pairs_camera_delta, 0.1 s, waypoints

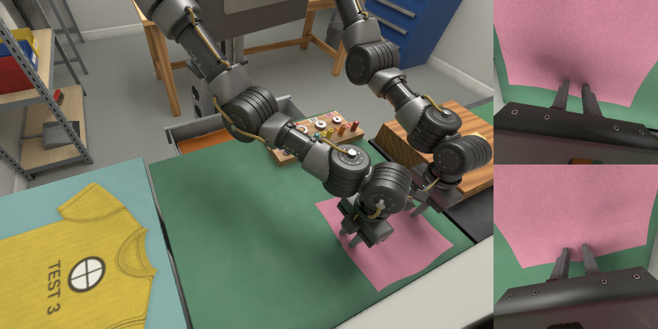R 250 177 635, -3 65 76, 42 70 -58, 24. L 438 115 693, -2 65 76, -42 -70 58, 24. Base. Camera 1406, 2 -65 -76

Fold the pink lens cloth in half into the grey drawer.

R: position x=+0 y=+3 z=+3 rotation rx=-0.1 ry=+0.5 rz=-0.3 grip=-3 | L: position x=+1 y=+3 z=+3 rotation rx=-0.5 ry=-0.2 rz=+0.1 grip=-3 | base forward=+0 left=+0 turn_left=+0.1
